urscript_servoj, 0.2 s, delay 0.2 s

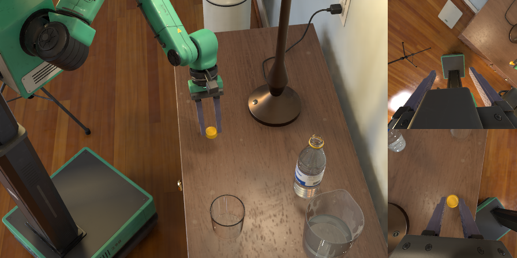R joints 121 -14 122 132 61 32 38, 252 -470 69, -27 -32 -91, -77 64 0, 30. L joints 150 5 -105 69 148 -105 63, 391 -17 422, 0 0 -100, 0 -100 0, 80. Torso joints 720. Camera -325 -984 1098, 43 43 -80, 65 -76 -6
servoj([2.1126, -0.2474, 2.1339, 2.2974, 1.0727, 0.5601, 0.6662]) # right
rq_move(159) # right
servoj([2.6120, 0.0833, -1.8350, 1.1964, 2.5898, -1.8313, 1.1078]) # left
rq_move(0) # left
set_torso([0.720])

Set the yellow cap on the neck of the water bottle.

servoj([2.3728, -0.1891, 2.0813, 2.3571, 0.9143, 0.4272, 0.3367]) # right
rq_move(255) # right
servoj([2.6116, 0.0826, -1.8349, 1.1935, 2.5891, -1.8326, 1.1068]) # left
